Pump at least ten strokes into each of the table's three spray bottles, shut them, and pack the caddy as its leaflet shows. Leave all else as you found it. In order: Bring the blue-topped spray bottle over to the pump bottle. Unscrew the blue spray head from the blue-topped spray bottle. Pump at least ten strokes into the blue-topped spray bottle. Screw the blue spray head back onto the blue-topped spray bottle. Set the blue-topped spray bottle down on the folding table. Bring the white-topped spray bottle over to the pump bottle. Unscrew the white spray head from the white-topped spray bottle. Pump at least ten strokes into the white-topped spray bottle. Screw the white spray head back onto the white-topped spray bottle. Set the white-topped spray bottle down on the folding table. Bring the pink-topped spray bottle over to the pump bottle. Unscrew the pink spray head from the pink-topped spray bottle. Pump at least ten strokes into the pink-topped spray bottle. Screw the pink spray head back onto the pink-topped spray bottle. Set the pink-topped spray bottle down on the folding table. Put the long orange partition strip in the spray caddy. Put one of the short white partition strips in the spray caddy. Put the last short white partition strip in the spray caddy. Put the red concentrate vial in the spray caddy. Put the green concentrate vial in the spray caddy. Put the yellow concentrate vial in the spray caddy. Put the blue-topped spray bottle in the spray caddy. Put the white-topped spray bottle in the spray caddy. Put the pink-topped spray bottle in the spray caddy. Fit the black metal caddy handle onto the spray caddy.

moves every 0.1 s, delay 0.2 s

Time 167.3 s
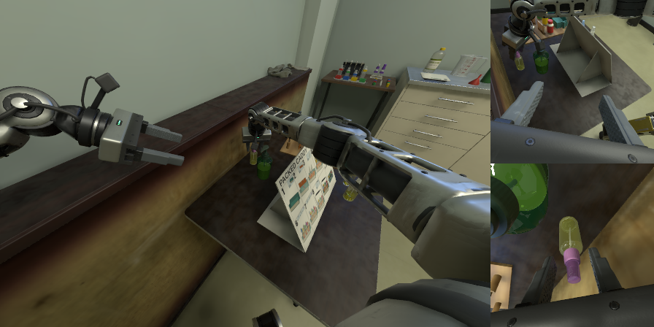C541 R508611399496594534401500489044e548549320 L463554323580552529532505405075e381538247 E481541

R500499501
hold
hold
hold
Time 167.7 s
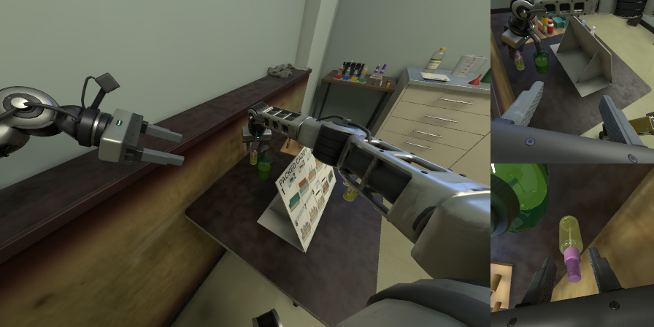C541 R508611400497594534401500490044e548549320 L463554323580552529532505405075e381538247 E481541

hold
R500500500500500500460
R500500500500500500460
R500500500500500500465
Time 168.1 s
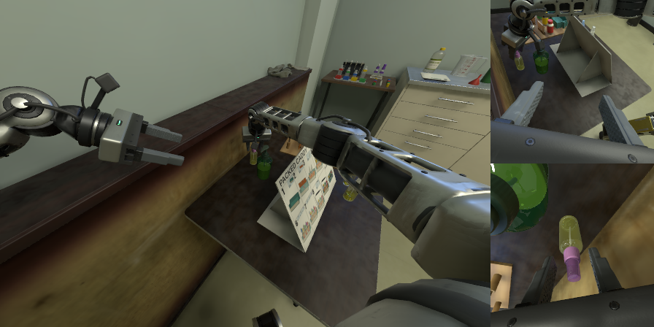C541 R508611400496594534401500490044e547549320 L463554323580552529532505405075e381538247 E481541

hold
hold
hold
hold
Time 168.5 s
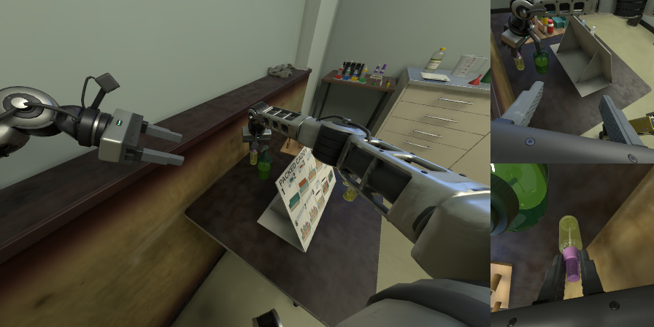C541 R508611400496594534401500490019e547549320 L463554323580552529532505405075e381538247 E481541

hold
hold
hold
hold
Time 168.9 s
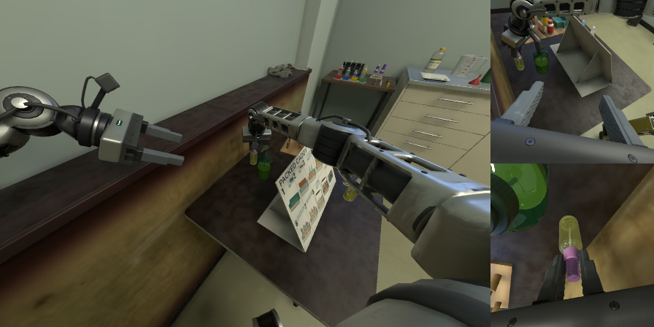C541 R508611400496594534401500490019e547549320 L463554323580552529532505405075e381538247 E481541

hold
hold
hold
hold
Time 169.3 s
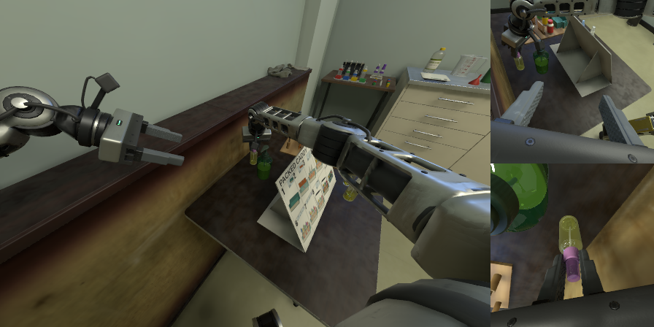C541 R508611400496594534401500490019e547549320 L463554323580552529532505405075e381538247 E481541

hold
hold
hold
hold
